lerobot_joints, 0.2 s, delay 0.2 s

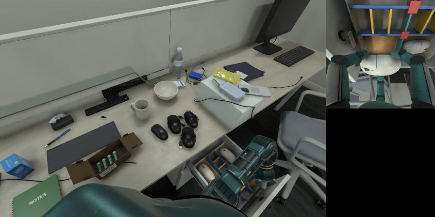R joints 10 29 77 -36 -111 -62, 545 -147 657, 28 -7 -96, 68 72 14, 66, tips 0 -42 152, 32 19 152, -39 23 152. Torso joints 499. Base. Head 41 49. Camera 89 51 1390, 49 43 -76, 66 -75 0
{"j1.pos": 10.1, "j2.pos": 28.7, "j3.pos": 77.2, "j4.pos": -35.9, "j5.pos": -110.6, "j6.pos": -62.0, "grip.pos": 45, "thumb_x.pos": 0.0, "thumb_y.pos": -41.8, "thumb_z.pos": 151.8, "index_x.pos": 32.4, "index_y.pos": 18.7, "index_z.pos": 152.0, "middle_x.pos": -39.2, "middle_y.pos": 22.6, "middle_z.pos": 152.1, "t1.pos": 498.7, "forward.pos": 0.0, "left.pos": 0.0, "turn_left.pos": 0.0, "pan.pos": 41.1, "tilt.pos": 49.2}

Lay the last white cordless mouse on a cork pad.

{"j1.pos": 10.2, "j2.pos": 30.3, "j3.pos": 71.6, "j4.pos": -35.3, "j5.pos": -109.5, "j6.pos": -61.0, "grip.pos": 35, "thumb_x.pos": -1.0, "thumb_y.pos": -34.7, "thumb_z.pos": 150.2, "index_x.pos": 20.3, "index_y.pos": 18.7, "index_z.pos": 149.4, "middle_x.pos": -23.8, "middle_y.pos": 13.7, "middle_z.pos": 148.7, "t1.pos": 498.7, "forward.pos": 0.0, "left.pos": 0.0, "turn_left.pos": 0.0, "pan.pos": 41.1, "tilt.pos": 49.2}
